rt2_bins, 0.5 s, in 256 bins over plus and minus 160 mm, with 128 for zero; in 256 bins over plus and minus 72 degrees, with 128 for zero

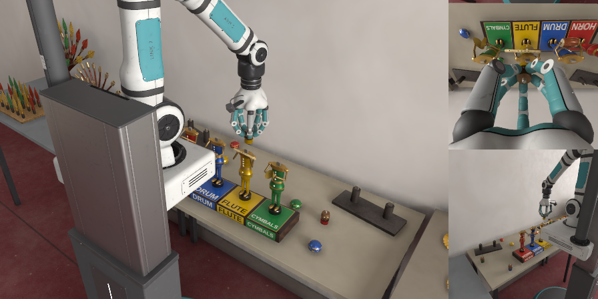R 365 -80 301, 0 -1 -100, 82 57 -1, 23, tips 0 -18 146, 19 -6 146, 12 17 146, -11 16 146, -17 -5 146. Base. Camera -527 -656 905, 67 51 -53, 60 -80 0

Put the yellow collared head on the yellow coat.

0 130 135 113 128 128 129 242 128 128 128 128 128 128 128 128 128 128 128 128 128 128 128 128 128 128
